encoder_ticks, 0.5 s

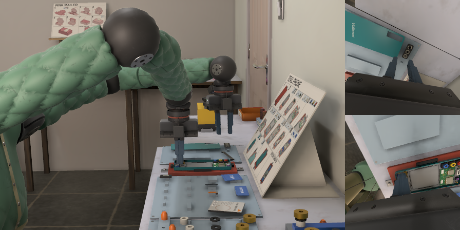R joints 118 -11 -107 94 -63 67 -5, 534 373 849, 1 0 -100, 98 19 1, 0. L joints 128 83 -119 108 98 -94 -43, 639 604 890, 2 -4 -100, 92 38 0, 28. Torso joints 449. Camera 857 -1072 1269, -23 96 -19, 97 23 -3
3390,1921,830,3118,1332,2815,1987,0,3499,2989,691,3271,3164,975,1554,28,449

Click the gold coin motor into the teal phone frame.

3397,1931,842,3123,1338,2828,1951,0,3500,2990,692,3273,3164,974,1556,28,449
